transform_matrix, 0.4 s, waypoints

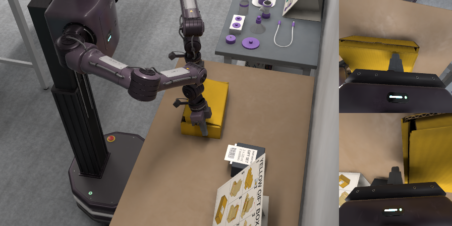R 531 -163 65, 25 -23 -94, 6 97 -22, 0. L 449 56 123, 3 -5 -100, 1 100 -5, 0. Base. Camera 702 -1286 1456, -18 64 -74, 98 21 -6
right matrix: -0.965 0.061 0.255 0.531 0.002 0.974 -0.226 -0.163 -0.262 -0.218 -0.940 0.065; gripper: 0.000
left matrix: -0.999 0.006 0.033 0.449 0.005 0.999 -0.051 0.056 -0.033 -0.051 -0.998 0.123; gripper: 0.000
base: 0.000 0.000 0.000

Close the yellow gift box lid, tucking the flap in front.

right matrix: -0.965 0.061 0.255 0.530 0.002 0.974 -0.226 -0.163 -0.262 -0.218 -0.940 0.065
left matrix: -0.999 0.007 0.033 0.448 0.005 0.999 -0.051 0.057 -0.034 -0.051 -0.998 0.101
